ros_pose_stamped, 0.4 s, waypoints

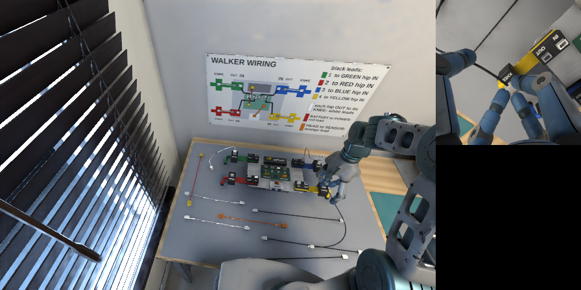R 492 -156 133, -1 0 -100, 100 5 -1, 70, tips 0 -70 157, 18 0 160, 0 19 157, -10 0 158. Base. Camera 17 178 804, 65 13 -75, 19 -98 0
pose: {position: {x: 0.4920, y: -0.1563, z: 0.1326}, orientation: {x: -0.690, y: -0.724, z: 0.003, w: 0.004}}
gripper: {position: 0.0700}
thumb: {thumb_x: 0.0000, thumb_y: -0.0704, thumb_z: 0.1571}
index: {index_x: 0.0184, index_y: 0.0000, index_z: 0.1603}
middle: {middle_x: 0.0000, middle_y: 0.0186, middle_z: 0.1572}
ring: {ring_x: -0.0096, ring_y: 0.0000, ring_z: 0.1582}
base: {forward: 0.0000, left: 0.0000, turn_left: 0.000}

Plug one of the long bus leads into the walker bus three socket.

pose: {position: {x: 0.5092, y: -0.1551, z: 0.1255}, orientation: {x: -0.689, y: -0.725, z: 0.002, w: 0.001}}
index: {index_x: 0.0118, index_y: 0.0000, index_z: 0.1576}
middle: {middle_x: 0.0000, middle_y: 0.0190, middle_z: 0.1569}
ring: {ring_x: -0.0022, ring_y: 0.0000, ring_z: 0.1544}
